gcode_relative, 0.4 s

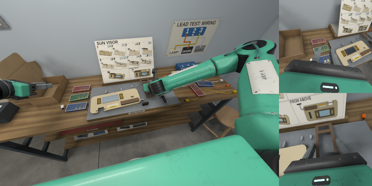R 620 -179 69, 74 3 -67, 4 -100 0, 71. L 557 364 240, 73 -34 -59, -42 -91 -1, 30. Base. Head -12 48. Camera 132 -15 561, 65 -14 -74, -20 -98 0

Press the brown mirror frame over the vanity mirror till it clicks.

T1 G91 G1 X-2.5 Y37.8 Z20.5 A-2.9 B7.7 C11.2 S61.4
